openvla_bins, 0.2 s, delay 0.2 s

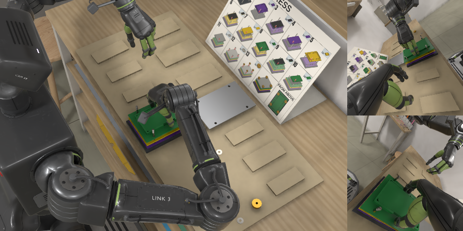R -34 -8 1382, 10 52 85, -53 -70 48, 77, tips 15 0 124, 24 93 125, 6 93 125, -10 41 58, -22 40 54. L -107 -210 1456, 1 59 81, -73 -55 41, 45, tips 15 -17 124, 24 -77 125, 6 -77 125, -10 -40 66, -22 -39 60. Base. Camera 1191, 0 -58 -81

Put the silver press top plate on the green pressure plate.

129 120 117 128 128 128 203 128 128 128 128 128 128 128 128 128 128 128 129 128 128 129 128 128 128 128 128 128 119 128 128 128 128 128 128 128 128 128 128 128 128 128 128 128 128 128 128
